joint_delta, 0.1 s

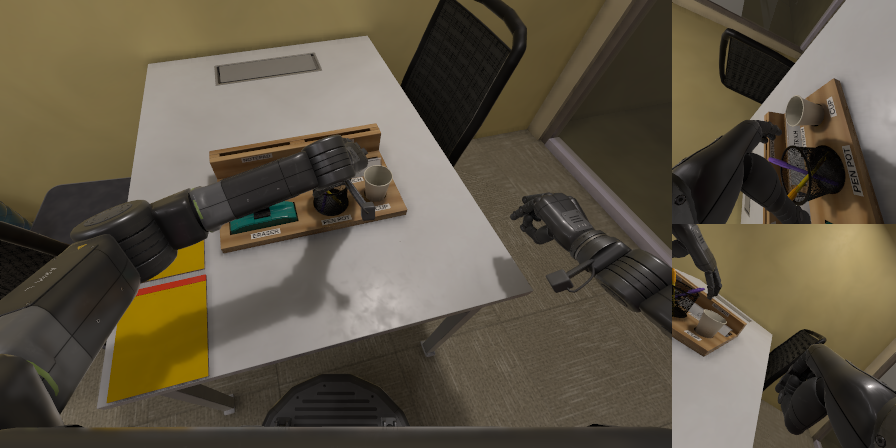R joints -20 64 -2 109 19 -6 40, 450 -374 131, 55 15 -82, 79 21 57, 0, tips 21 44 81, 17 48 124, 6 43 75, -10 40 67, -22 38 60. L joints 59 14 -74 86 20 -69 17, 561 -8 128, 35 35 -87, -70 72 0, 96, tips 15 18 120, 21 -111 121, 4 -113 122, -12 -113 118, -28 -110 98. Torso joints 327. Base. Head 0 54. Camera 73 -3 657, 57 0 -82, 0 -100 0

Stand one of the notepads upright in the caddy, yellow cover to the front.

Rt500500500i500500500m500500500r500500500l500500500 L501500500499501500499499t500499500i500502501m500501500r500501500l500502502 B500500500
